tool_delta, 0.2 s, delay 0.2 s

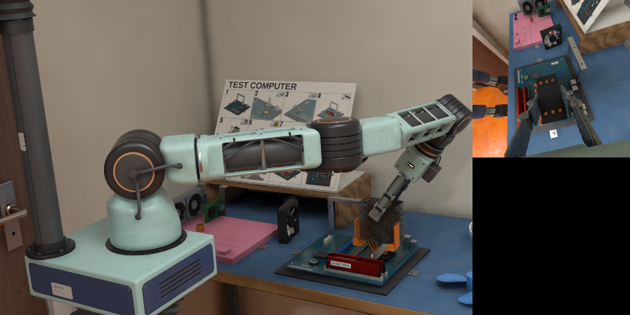R 291 603 1653, -48 82 32, 55 -1 83, 45. Base. Camera 726, -2 27 96, 100 8 0

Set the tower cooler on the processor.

R500500500500500500514 B500500500
